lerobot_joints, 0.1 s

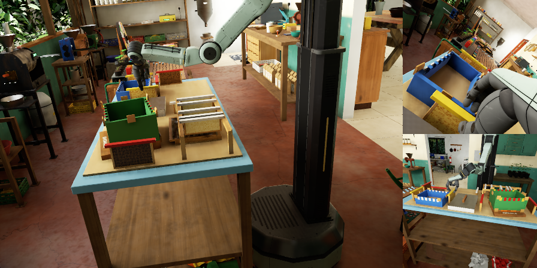R joints 11 39 62 -46 -91 75, 715 -276 971, -1 -17 -99, -1 -99 17, 28, tips 20 33 148, 31 80 150, 8 80 150, -14 49 80. Torso joints 722. Base. Camera 537 1425 1403, -6 -91 -40, -99 10 -8
{"j1.pos": 10.6, "j2.pos": 39.2, "j3.pos": 62.1, "j4.pos": -45.9, "j5.pos": -90.7, "j6.pos": 74.7, "grip.pos": 24, "thumb_x.pos": 19.7, "thumb_y.pos": 33.0, "thumb_z.pos": 148.3, "index_x.pos": 30.6, "index_y.pos": 79.9, "index_z.pos": 149.8, "middle_x.pos": 8.2, "middle_y.pos": 80.1, "middle_z.pos": 149.6, "ring_x.pos": -13.5, "ring_y.pos": 48.5, "ring_z.pos": 79.8, "t1.pos": 722.1, "forward.pos": 0.0, "left.pos": 0.0, "turn_left.pos": 0.0}

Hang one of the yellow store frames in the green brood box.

{"j1.pos": 10.6, "j2.pos": 39.0, "j3.pos": 61.5, "j4.pos": -45.9, "j5.pos": -90.1, "j6.pos": 75.3, "grip.pos": 24, "thumb_x.pos": 19.9, "thumb_y.pos": 32.9, "thumb_z.pos": 148.3, "index_x.pos": 30.6, "index_y.pos": 79.5, "index_z.pos": 149.8, "middle_x.pos": 7.9, "middle_y.pos": 79.8, "middle_z.pos": 149.7, "ring_x.pos": -13.5, "ring_y.pos": 48.5, "ring_z.pos": 80.4, "t1.pos": 722.1, "forward.pos": 0.0, "left.pos": 0.0, "turn_left.pos": 0.0}
